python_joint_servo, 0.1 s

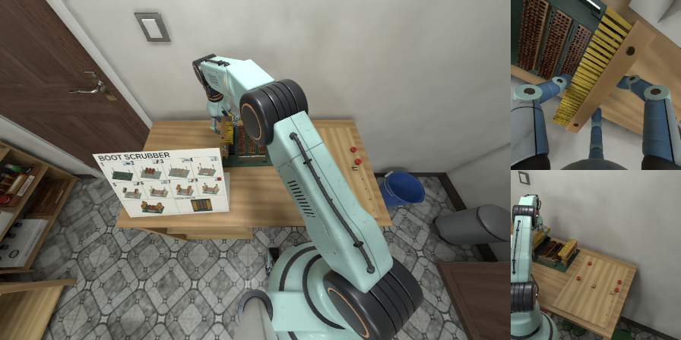R joints -32 56 50 -5 69 -59, 569 352 163, 1 -3 -100, -5 100 -3, 68, tips 0 -47 147, 35 20 146, -33 20 146. Torso joints 308. Base. Head 0 62. Camera 34 210 741, 47 0 -88, 0 -100 0
arm.servo_j([-0.562, 0.986, 0.875, -0.087, 1.210, -1.025])
arm.gripper.move(0.068)
arm.move_thumb(0.000, -0.047, 0.147)
arm.move_index(0.035, 0.020, 0.146)
arm.move_middle(-0.033, 0.020, 0.146)
torso.move(0.308)
base.move(0.000, 0.000, 0.000)
head.move(0.001, 1.082)

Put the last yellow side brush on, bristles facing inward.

arm.servo_j([-0.562, 0.993, 0.879, -0.086, 1.196, -1.025])
arm.gripper.move(0.052)
arm.move_thumb(0.000, -0.037, 0.146)
arm.move_index(0.034, 0.014, 0.145)
arm.move_middle(-0.032, 0.013, 0.145)
